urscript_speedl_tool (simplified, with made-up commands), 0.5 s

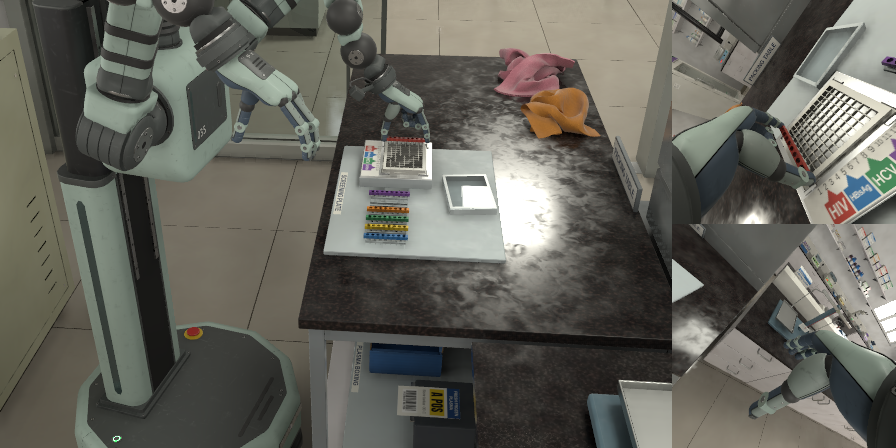R -80 449 901, 0 100 0, 95 0 -31, 81, tips 13 -10 103, 18 89 104, 3 90 105, -11 90 102. L 135 737 1487, 0 100 0, -100 0 10, 50, tips 13 3 104, 13 -83 105, 5 -36 58, -8 -34 52. Base. Camera 797, 0 54 84, 100 1 0

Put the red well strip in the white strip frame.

right: speedl(in_tool([0.000, 0.000, 0.000, 0.00, 0.00, 0.00]), a=5)
right: rq_move(0)
right: set_thumb([0.000, 0.000, 0.000])
right: set_index([0.000, 0.000, 0.000])
right: set_middle([0.000, 0.000, 0.000])
right: set_ring([0.000, 0.000, 0.000])
left: speedl(in_tool([0.003, 0.000, -0.001, 0.00, 0.00, 0.00]), a=5)
left: rq_move(144)
left: set_thumb([0.000, 0.000, 0.000])
left: set_index([0.000, 0.000, 0.000])
left: set_middle([0.000, 0.000, 0.000])
left: set_ring([0.000, 0.000, 0.000])
set_base([0.000, 0.000, 0.000])
